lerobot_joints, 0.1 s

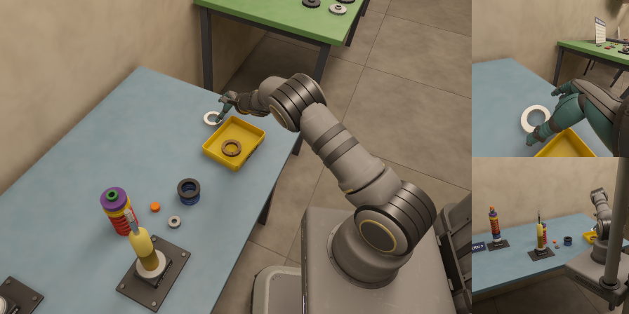R joints 41 66 -24 80 137 23 -72, 430 -493 55, 60 2 -80, 4 -100 0, 57, tips 13 -8 104, 13 87 105, 6 36 62. Torso joints 534. Base. Camera 320 298 852, 4 -60 -80, -99 -11 4
{"j1.pos": 41.0, "j2.pos": 66.0, "j3.pos": -24.1, "j4.pos": 80.4, "j5.pos": 137.2, "j6.pos": 23.0, "j7.pos": -72.4, "grip.pos": 71, "thumb_x.pos": 13.1, "thumb_y.pos": -8.1, "thumb_z.pos": 104.0, "index_x.pos": 13.2, "index_y.pos": 86.6, "index_z.pos": 104.6, "middle_x.pos": 5.6, "middle_y.pos": 36.2, "middle_z.pos": 62.0, "t1.pos": 534.5, "forward.pos": 0.0, "left.pos": 0.0, "turn_left.pos": 0.0}

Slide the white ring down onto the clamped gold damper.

{"j1.pos": 40.4, "j2.pos": 70.4, "j3.pos": -24.2, "j4.pos": 76.1, "j5.pos": 139.7, "j6.pos": 22.3, "j7.pos": -72.7, "grip.pos": 59, "thumb_x.pos": 13.1, "thumb_y.pos": -1.2, "thumb_z.pos": 105.0, "index_x.pos": 13.2, "index_y.pos": 79.6, "index_z.pos": 105.6, "middle_x.pos": 5.6, "middle_y.pos": 36.2, "middle_z.pos": 62.1, "t1.pos": 534.4, "forward.pos": 0.0, "left.pos": 0.0, "turn_left.pos": 0.0}
